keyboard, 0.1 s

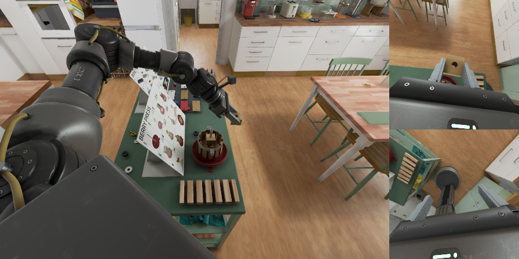R 337 240 0, 0 100 0, 78 0 -62, 110. L 164 451 499, 71 71 -5, -8 0 -100, 40. Base. Head 38 46. Camera 735, 0 73 69, 100 0 0

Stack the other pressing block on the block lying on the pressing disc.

L> x39 B 0 0 1.8
